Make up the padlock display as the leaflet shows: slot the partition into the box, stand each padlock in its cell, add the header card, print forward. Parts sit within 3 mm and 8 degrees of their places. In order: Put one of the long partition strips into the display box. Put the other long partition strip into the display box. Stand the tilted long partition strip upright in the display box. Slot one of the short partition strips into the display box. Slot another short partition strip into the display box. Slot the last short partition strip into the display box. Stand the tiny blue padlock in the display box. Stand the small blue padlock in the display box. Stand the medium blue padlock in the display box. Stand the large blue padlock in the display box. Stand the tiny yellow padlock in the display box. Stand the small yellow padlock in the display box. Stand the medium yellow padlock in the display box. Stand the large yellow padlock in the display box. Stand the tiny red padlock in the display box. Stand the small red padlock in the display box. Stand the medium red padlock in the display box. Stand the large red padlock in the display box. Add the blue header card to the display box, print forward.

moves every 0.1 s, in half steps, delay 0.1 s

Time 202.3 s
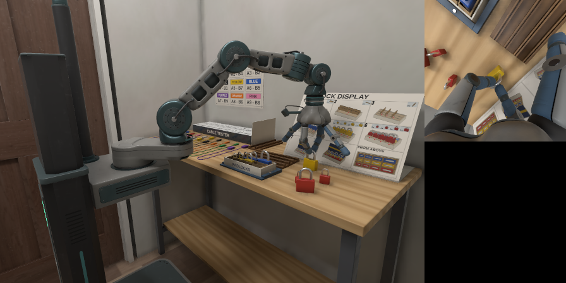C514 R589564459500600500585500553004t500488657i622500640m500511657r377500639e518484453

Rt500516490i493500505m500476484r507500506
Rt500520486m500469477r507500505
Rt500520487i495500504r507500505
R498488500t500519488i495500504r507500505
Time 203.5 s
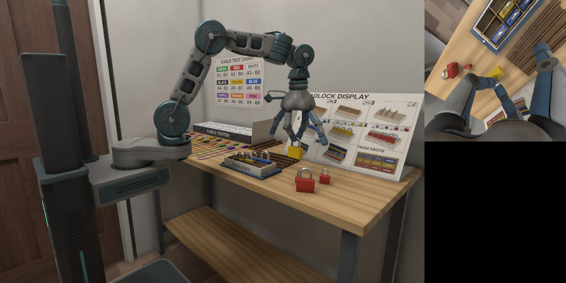C514 R571550451501600500582499557001t500490655i605500651m500511656r398500654e500470446

R401498463500494502500i496500502r504500502
R402500475500494502500
R403500491500496502500i497500502
R427502521500496502500
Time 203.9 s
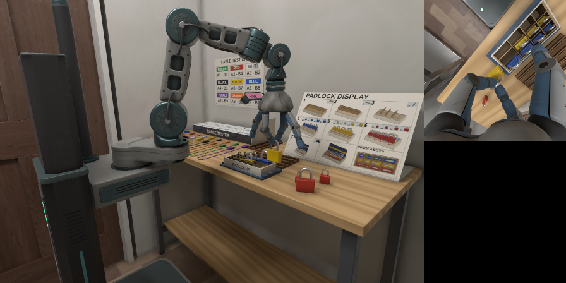C514 R548550443501600500580499560001t500490655i600500654m500511656r402500656e481463440

R466504556500496502500i497500502
R497510566
R505518548498498502500
R501518522500498502500
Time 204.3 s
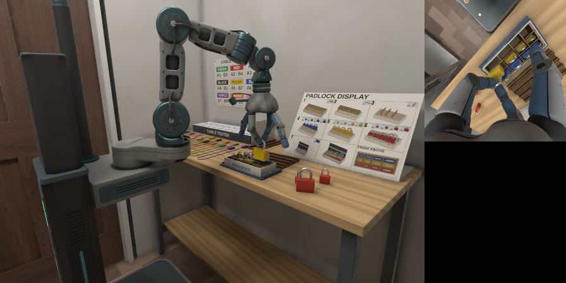C514 R542552453500600500579500561001t500490655i597500656m500511656r403500656e473462442

hold
R500502502
hold
hold
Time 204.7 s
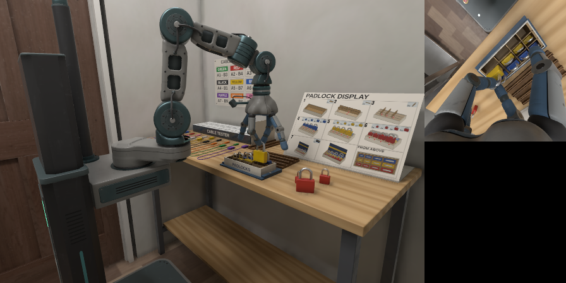C514 R542554455500600500578500562001t500490655i597500656m500511656r403500656e475462444

R500500500
R500502500
R500504500502498498500
R500504502
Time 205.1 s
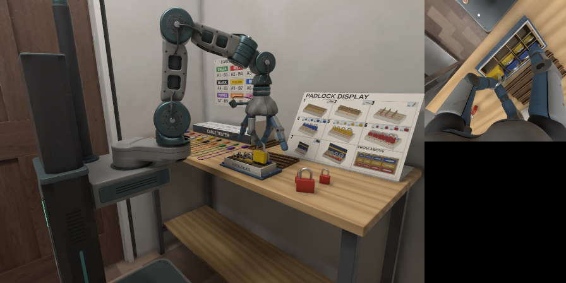C514 R542554455500600500578500562001t500490655i597500656m500511656r403500656e475462444

R500504502502500498500
R500508502
R500510500
R500510498
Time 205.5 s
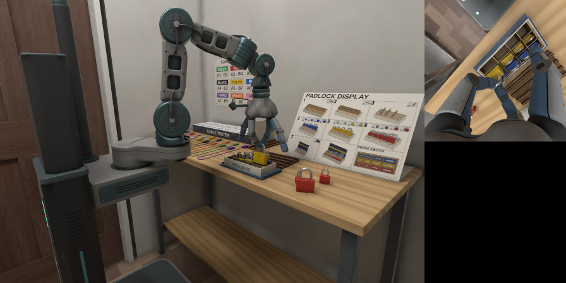C514 R542556455501600501578498562001t500490655i597500656m500511656r403500656e475462443

R500510500
R500510500
R500510500
R500510500t500518489m500469476
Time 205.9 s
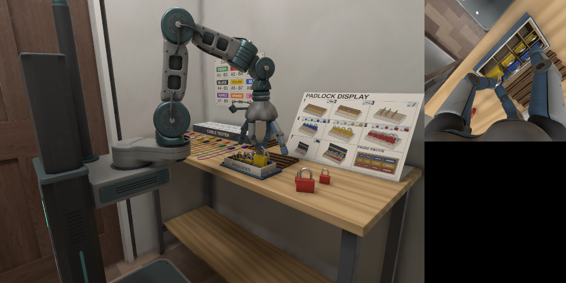C514 R542558455501600501578498562001t500490655i597500656m500511656r403500656e476462443

R500510500
R500512500
R500512500
R498510500
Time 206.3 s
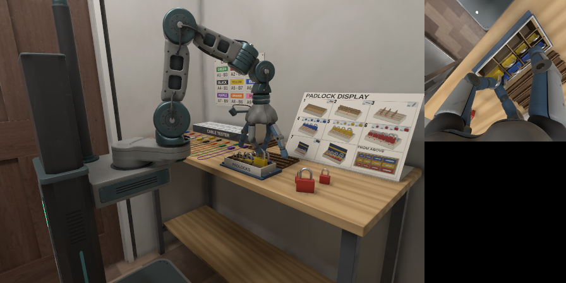C514 R542561455501600501578498562001t500490655i597500656m500510656r403500656e478463444

R500508500
R500506500
R500504500
hold
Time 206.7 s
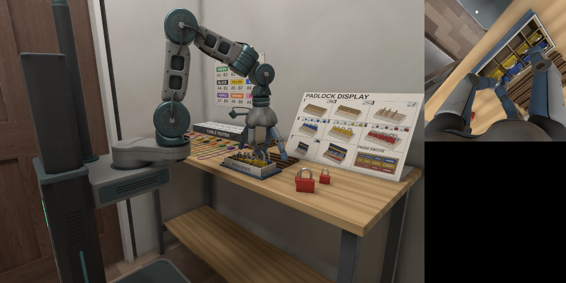C514 R542563455501600501578498562001t500490655i597500656m500510656r403500656e479463444

hold
Rt500508494m500482488
Rt500492499m500505500
Rm500506500
